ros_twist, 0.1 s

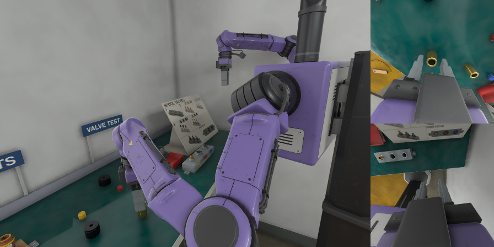R 460 -180 348, 0 0 -100, 39 -92 0, 31. L 325 444 53, 0 0 -100, 86 -50 0, 45. Base. Camera -122 651 419, 71 -65 -27, -68 -73 -5

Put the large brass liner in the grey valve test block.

right_twist: {linear: {x: 0.000, y: 0.000, z: 0.000}, angular: {x: 0.00, y: 0.00, z: 0.00}}
right_gripper: {position: 0.031}
left_twist: {linear: {x: 0.000, y: 0.000, z: 0.000}, angular: {x: 0.00, y: 0.00, z: 0.00}}
left_gripper: {position: 0.045}
cmd_vel: {linear: {x: 0.000, y: 0.000}, angular: {z: 0.00}}
